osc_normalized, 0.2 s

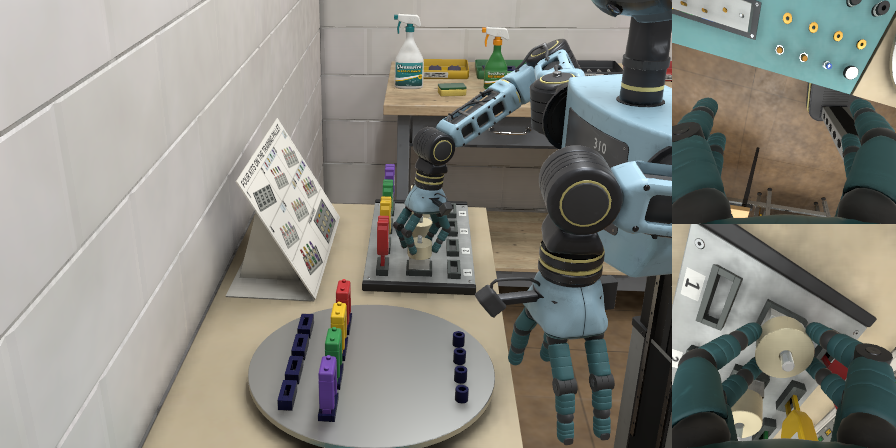R 262 -435 73, 11 3 -99, 96 25 12, 37, tips 19 -26 131, 19 27 131, -19 27 131, -19 -27 131. L 358 442 338, 0 0 -100, 0 -100 0, 112, tips 19 66 131, 19 -66 131, -19 -66 131, -19 66 131. Base. Camera 688 1088 843, -14 -90 -42, -99 16 -2

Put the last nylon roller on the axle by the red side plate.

[0.000, 0.000, 0.037, 0.000, 0.000, 0.000, 0.17, 0.001, -0.027, 0.000, 0.000, 0.028, 0.001, 0.000, 0.028, 0.001, 0.000, -0.028, 0.001, 0.000, 0.000, 0.000, 0.000, 0.000, 0.000, -1.00, 0.000, 0.000, 0.000, 0.000, 0.000, 0.000, 0.000, 0.000, 0.000, 0.000, 0.000, 0.000, 0.000, 0.000, 0.000]
